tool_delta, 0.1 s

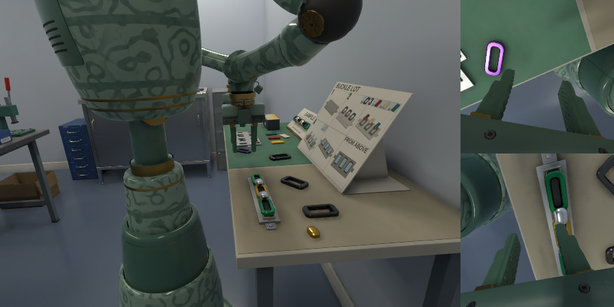R 28 226 697, 0 100 0, 100 0 5, 42. L 18 223 959, 0 100 -1, -59 0 -81, 52. Base. Camera 1156, -2 33 94, 100 5 0

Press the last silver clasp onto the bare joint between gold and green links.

R504493487500500500500 L500500500 B500500500
